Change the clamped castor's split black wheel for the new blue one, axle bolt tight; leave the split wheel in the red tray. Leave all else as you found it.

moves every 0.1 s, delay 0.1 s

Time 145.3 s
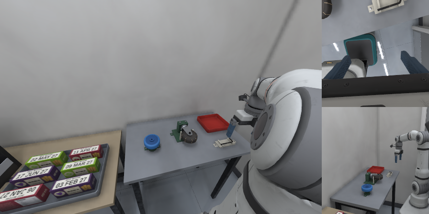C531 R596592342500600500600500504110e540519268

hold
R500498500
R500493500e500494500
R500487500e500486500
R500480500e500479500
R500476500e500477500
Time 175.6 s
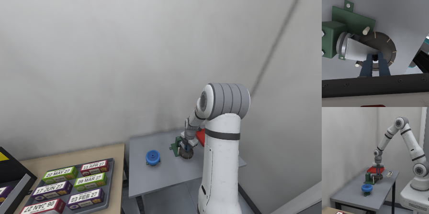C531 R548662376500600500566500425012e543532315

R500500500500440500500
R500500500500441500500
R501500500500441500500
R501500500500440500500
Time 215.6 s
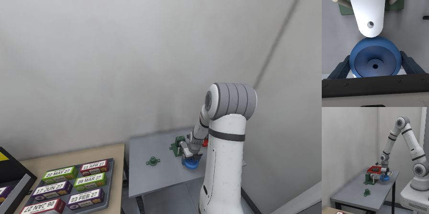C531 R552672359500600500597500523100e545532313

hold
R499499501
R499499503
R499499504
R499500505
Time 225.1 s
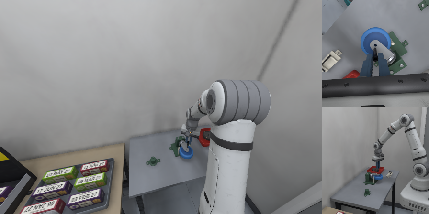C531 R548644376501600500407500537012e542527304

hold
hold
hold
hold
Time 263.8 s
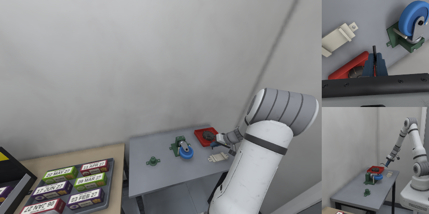C531 R589652377463586536408460500006e571533305

R474495509519450494500
R474495509520451495500
R475495508523452496500
R474494508525452497500
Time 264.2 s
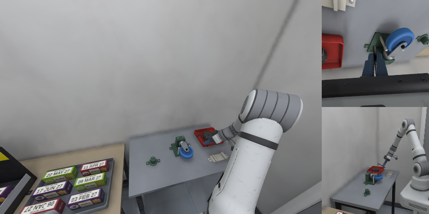C531 R578650380448581526431478431006e571536310

R474494508526453499500
R475494509527454500500
R475494509529455502500
R475494508531456503500
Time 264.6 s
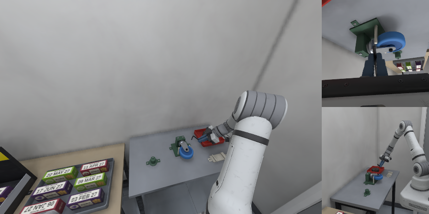C531 R568648384435574516490512401006e570539316

R475494508533458505500
R475494508534459506500
R475494508536460507500
R475493508537461508500
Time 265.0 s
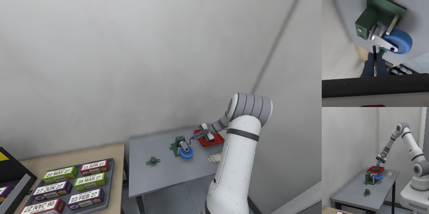C531 R558646387423564505541555428006e570544323

R476494508537464510500
R478497507535468510500
R483504505528476509500
R488510504519484506500
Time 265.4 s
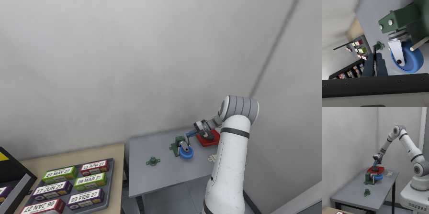C531 R548644390416553495553584489006e568549330

R494513502509492503500
R499511501503497501500
R501506499
hold
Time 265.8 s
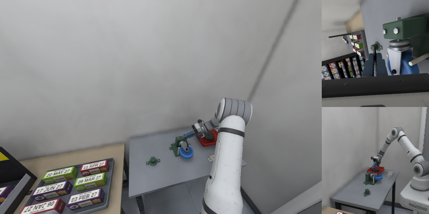C531 R546649391414550492550586505006e569554334

hold
hold
R500503500500501500500
R500507500
R500509500500501500500
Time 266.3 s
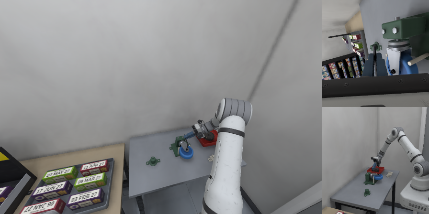C531 R546649391414550493550586505006e569554335

R500508500500501499500
R500505500
R500503500
R500502500
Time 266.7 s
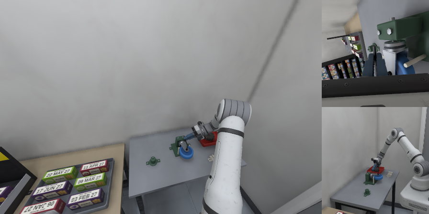C531 R546652391414551494551586504006e569555335

hold
R500501500
hold
R500502500
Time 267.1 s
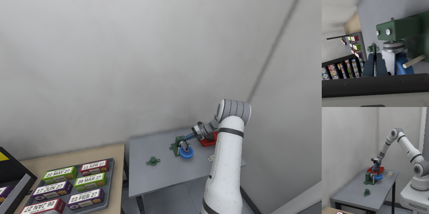C531 R546653391414551494551586504006e570556336

hold
R500501500
hold
hold
R502501499500503500500
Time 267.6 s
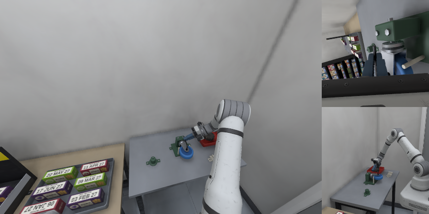C531 R546654391414551494551586504006e570556336

R504501499500506500500
R506500499500509501500
R506500499500509500500
R507500499500509500500
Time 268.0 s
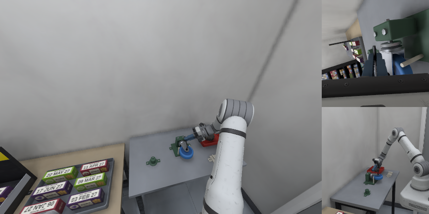C531 R548654391414550502550586500006e571555334

R508500498500509499500
R509500498500511500500
R510500497499511499500
R510500496499512499500
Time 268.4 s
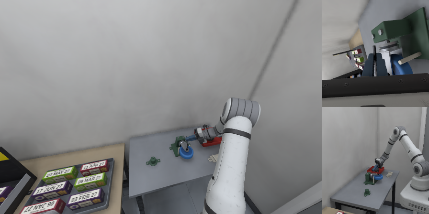C531 R550654391415550515549587493006e572552331

R511500496499512499500
R511499495499511500500
R511499495499510500500
R510499494499510500500
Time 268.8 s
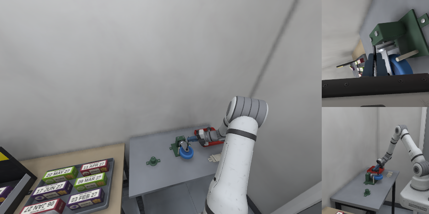C531 R553654390418550529548587484006e573549327

R510499494499509499500
R509499494499507499500
R508499494499506500500
R508499494499504500500
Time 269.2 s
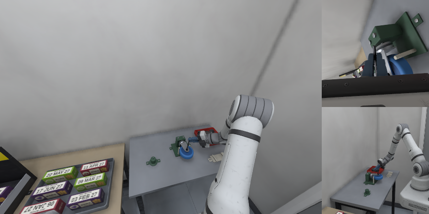C531 R554654390423550539546586479006e574546324

R507499494499503500500
hold
hold
R505500496498499500500
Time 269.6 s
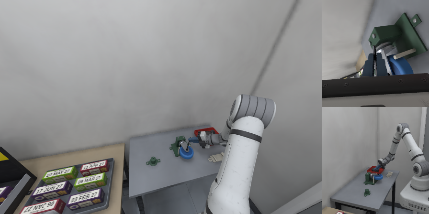C531 R555654390424550542545587478006e574545322

R503500497498498500500
R501500498498496499500
R499500499499494499500
R497500500499492500500
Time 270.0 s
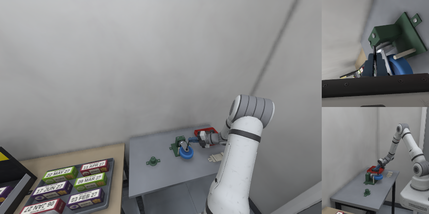C531 R554654390423551538546586478006e573546324

R497500500499492500500
R497498499
R499495499500498500500
R499490499
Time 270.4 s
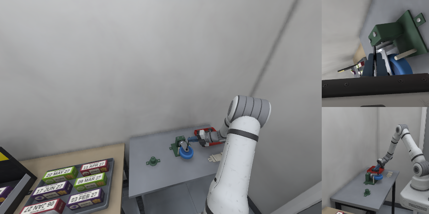C531 R553654390420551532548586482006e573547325

R500488499
R500489499
R500492500
R500496500
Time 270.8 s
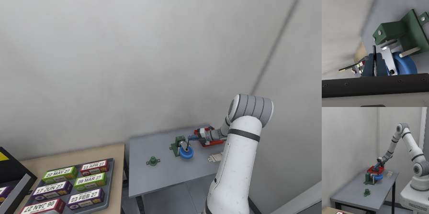C531 R553650390420551531548586482006e572545324

hold
R500499500
hold
R500498500
R500492500
R501485499498502500500
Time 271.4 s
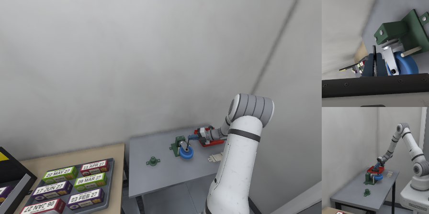C531 R553649390420551531547586482006e571544323

R507484497489509502500
R514488495478518505500
R520496493468527507500
R523503491462533508500
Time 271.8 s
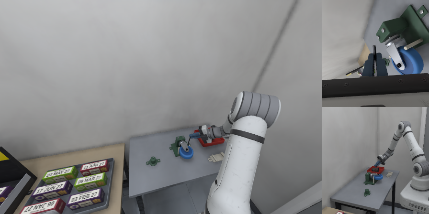C531 R556643389422553534541583463006e570540318

R525507491461536509500
R525508491462538511500
R526507491464540511500
R525507490465542511500
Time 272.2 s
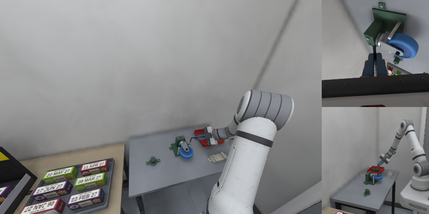C531 R566645386433563538500552414006e571537313

R525507490467543512500
R526507491469544513500
R526508490470544514500
R526507490472545515500
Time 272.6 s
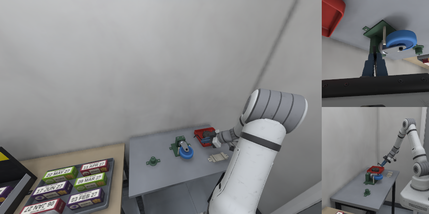C531 R576648382446572543441505419006e571535308

R525507490474547515500
R526507490476548515500
R525507490478548515500
R526506491480549515500
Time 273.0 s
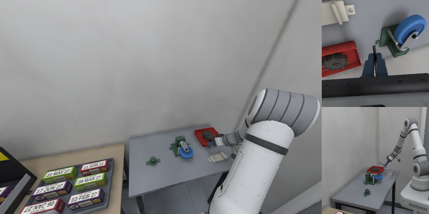C531 R587651378459579546409467477006e572533305

R526507491483549516500
R525508491487549516500
R524511491489547515500
R522514491490543514500
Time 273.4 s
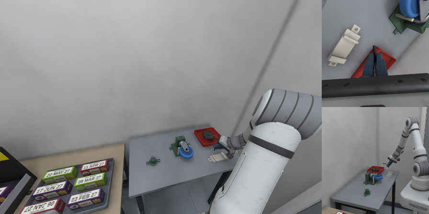C531 R597655374475583550427450547006e573533302

R519520492491537512500
R516527494493530510500
R509538496496519506500
R504546498498509502500
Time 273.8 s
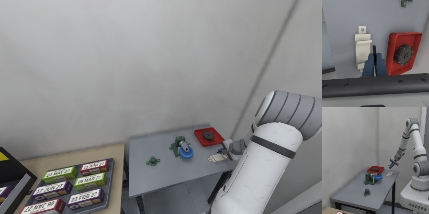C531 R605663371487586550472449581006e576535304

R501541500
R500528500
R500514500
R500507499
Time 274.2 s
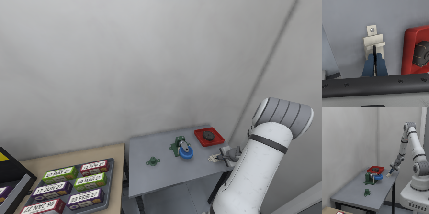C531 R606678370489586549480450584006e584544312

hold
R500501500500500500510
R500499500500500500508
hold
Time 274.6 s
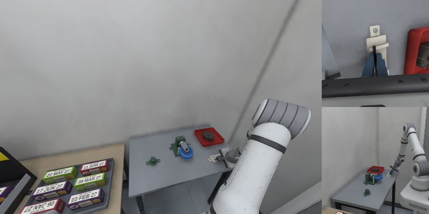C531 R606680370489586549480450584006e585545313

hold
R500500500
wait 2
R500497498
R501492496500500500540
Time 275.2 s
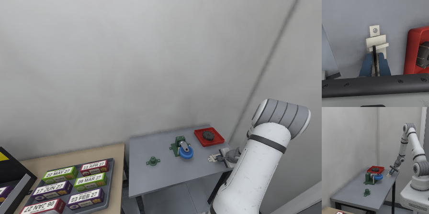C531 R606680370489586549480450584014e585545313

R502484493500500500540
R502474492500500500540
R501460494500500501540
R501448497500500500540
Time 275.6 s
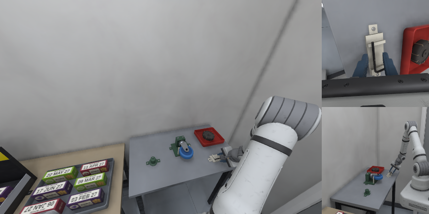C531 R607672367489586549480450584036e582541309

R500444499500500500540
R500448500
R500462501
R500476500
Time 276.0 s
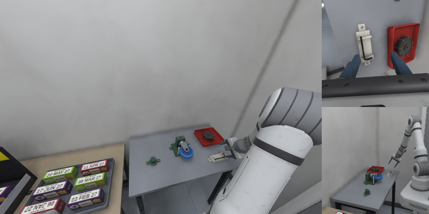C531 R607650367489586549480449584072e571530297

R500489500
hold
hold
hold
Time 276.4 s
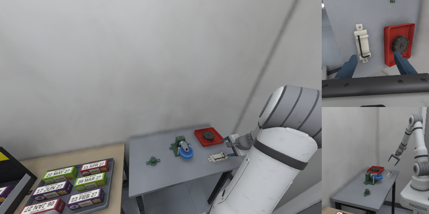C531 R607646367489586549480450584080e567528294

hold
hold
hold
hold
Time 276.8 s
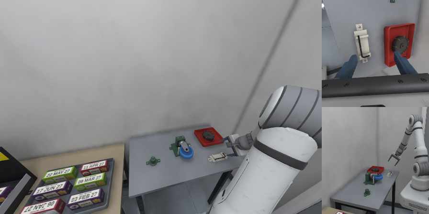C531 R607646367489586549480450584080e568528294

hold
hold
hold
hold
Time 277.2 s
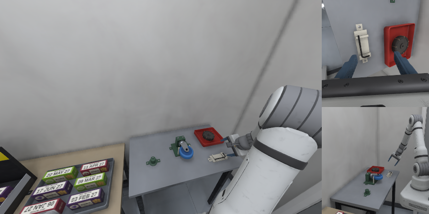C531 R607646367489586549480450584080e568528294

done
